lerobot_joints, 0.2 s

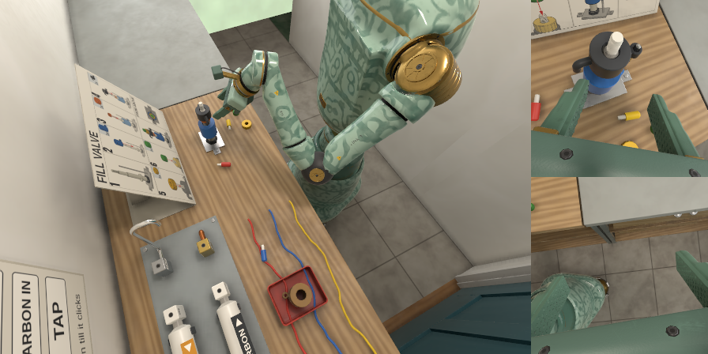R joints -25 75 72 142 -125 128 -22, 305 -378 294, 42 10 -90, 30 -95 4, 110. L joints 47 12 -42 118 65 -122 -101, 508 29 167, 59 -30 -75, -35 -93 10, 62. Torso joints 343. Base. Camera 497 585 725, -11 -46 -88, -97 22 1
{"right_j1.pos": -25.2, "right_j2.pos": 74.5, "right_j3.pos": 72.5, "right_j4.pos": 142.2, "right_j5.pos": -124.6, "right_j6.pos": 127.5, "right_j7.pos": -22.0, "right_grip.pos": 100, "left_j1.pos": 47.1, "left_j2.pos": 12.3, "left_j3.pos": -42.0, "left_j4.pos": 118.2, "left_j5.pos": 65.4, "left_j6.pos": -121.8, "left_j7.pos": -100.7, "left_grip.pos": 56, "t1.pos": 342.7, "forward.pos": 0.0, "left.pos": 0.0, "turn_left.pos": 0.0}

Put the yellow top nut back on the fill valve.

{"right_j1.pos": -25.1, "right_j2.pos": 74.5, "right_j3.pos": 72.5, "right_j4.pos": 142.2, "right_j5.pos": -124.6, "right_j6.pos": 127.5, "right_j7.pos": -22.0, "right_grip.pos": 100, "left_j1.pos": 45.6, "left_j2.pos": 8.4, "left_j3.pos": -44.0, "left_j4.pos": 117.2, "left_j5.pos": 68.8, "left_j6.pos": -133.0, "left_j7.pos": -85.6, "left_grip.pos": 47, "t1.pos": 342.6, "forward.pos": 0.1, "left.pos": 0.0, "turn_left.pos": 0.0}
